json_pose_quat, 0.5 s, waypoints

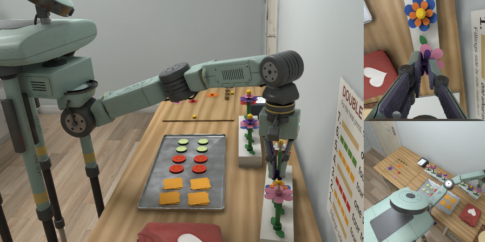R 872 -126 1010, 0 0 -100, 100 -2 0, 10. Base. Camera 971 -901 1479, -37 84 -40, 93 37 -7
{"arm": {"position": [0.872, -0.126, 1.010], "rotation": [0.001, -0.715, -0.699, -0.001], "gripper": 0.010}, "base": [0.000, 0.000, 0.000]}

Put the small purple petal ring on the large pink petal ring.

{"arm": {"position": [0.879, -0.141, 1.001], "rotation": [0.001, -0.714, -0.701, -0.002], "gripper": 0.009}}
